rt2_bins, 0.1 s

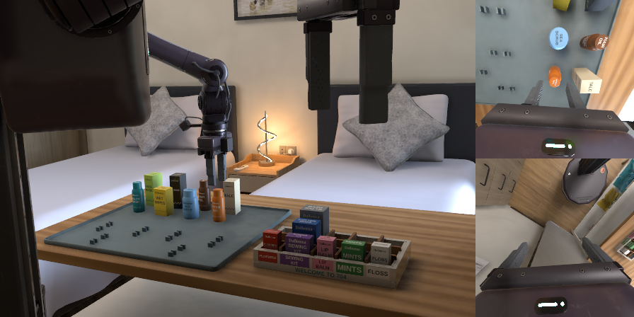R 290 -384 404, 0 0 -100, 0 100 0, 110. L 324 570 123, 0 0 -100, 62 79 0, 46. Base. Camera 105 -828 448, 19 96 -19, 98 -20 -4

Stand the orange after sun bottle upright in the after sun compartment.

0 128 128 128 128 128 128 0 128 128 127 128 128 126 148 128 128 128
